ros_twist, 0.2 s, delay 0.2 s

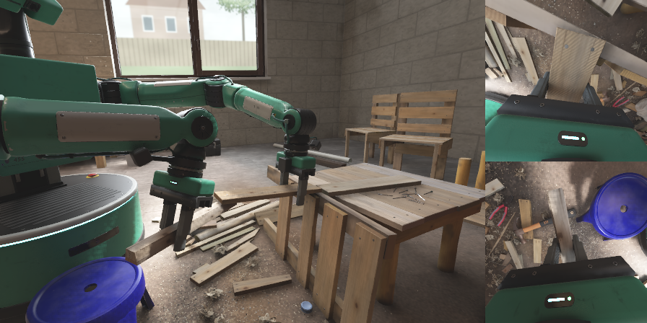R 641 -47 305, -6 -33 -94, -100 1 6, 27. L 750 298 283, -6 -7 -100, 85 -52 -2, 61. Camera 955 -322 540, -49 84 -23, 87 49 -4

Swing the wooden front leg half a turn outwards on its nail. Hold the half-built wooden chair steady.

right_twist: {linear: {x: -0.129, y: 0.032, z: 0.005}, angular: {x: -0.04, y: -0.04, z: -0.74}}
right_gripper: {position: 0.000}
left_twist: {linear: {x: 0.000, y: 0.000, z: 0.000}, angular: {x: 0.00, y: 0.00, z: 0.00}}
left_gripper: {position: 0.050}
